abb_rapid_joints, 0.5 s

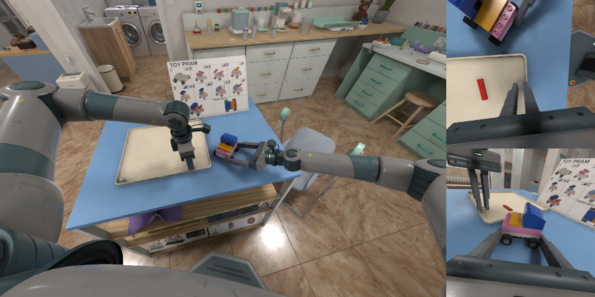R joints 70 35 -104 103 -29 0 -84, 594 68 821, 25 91 -34, 96 -26 0, 95. L joints 87 49 -101 126 -100 80 17, 480 228 830, 0 0 -100, -87 -49 0, 15. Torso joints 656. Base. Head 12 49. Camera 132 16 1378, 64 13 -75, 20 -98 0
T_ROB_R: MoveAbsJ [70.3,35.0,-104.2,103.4,-29.3,0.0,-83.8], vmax, fine, tool0;
T_ROB_R: g_MoveTo 94.9;
T_ROB_L: MoveAbsJ [87.4,49.4,-101.1,126.0,-99.5,80.5,17.1], vmax, fine, tool0;
T_ROB_L: g_MoveTo 14.6;
Set_torso [656.2];
Set_base [0.0,0.0,0.0];
Set_head [11.6,48.7];

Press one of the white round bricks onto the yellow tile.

T_ROB_R: MoveAbsJ [70.4,34.9,-104.4,103.5,-29.2,-0.2,-83.8], vmax, fine, tool0;
T_ROB_R: g_MoveTo 85.0;
T_ROB_L: MoveAbsJ [93.7,50.2,-96.6,127.3,-90.8,85.6,16.6], vmax, fine, tool0;
T_ROB_L: g_MoveTo 0.0;
Set_base [-0.1,0.2,0.0];
